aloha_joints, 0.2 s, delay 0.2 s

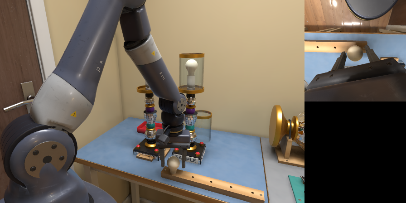R joints 21 40 106 0 33 -41, 411 -136 55, 1 0 -100, -34 94 -1, 60. Torso joints 461. Base. Camera -122 -348 458, 84 45 -29, 46 -89 -4
[0.368, 0.699, 1.850, -0.003, 0.584, -0.716, 0.55, 0.461, 0.000, 0.000, 0.000]

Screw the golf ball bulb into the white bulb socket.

[0.368, 0.699, 1.850, -0.003, 0.584, -0.716, 0.34, 0.461, 0.000, 0.000, 0.000]
